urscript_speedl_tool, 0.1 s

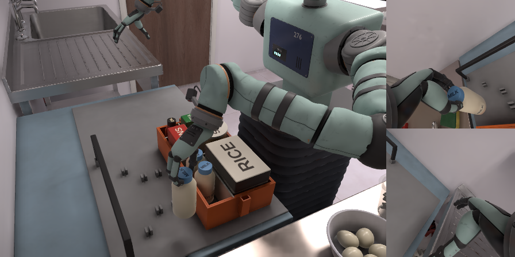R -232 400 1130, 0 100 -1, -94 0 -33, 81, tips 13 -22 96, 18 101 97, 3 101 98. L -17 441 448, 0 100 0, 65 0 76, 29, tips 13 -18 104, 18 -59 105, 4 -58 105. Base. Camera 649, 0 59 81, 100 0 0

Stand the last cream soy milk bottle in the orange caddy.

speedl(in_tool([0.000, 0.000, 0.000, 0.00, 0.00, 0.00]), a=5) # right
rq_move(0) # right
set_thumb([0.000, 0.000, 0.000]) # right
set_index([0.000, 0.000, 0.000]) # right
set_middle([0.000, 0.000, 0.000]) # right
speedl(in_tool([-0.010, 0.037, -0.102, 0.04, -0.02, -0.04]), a=5) # left
rq_move(211) # left
set_thumb([0.000, 0.000, 0.000]) # left
set_index([0.000, 0.000, 0.000]) # left
set_middle([0.000, 0.000, 0.000]) # left
set_base([0.000, 0.000, 0.00])
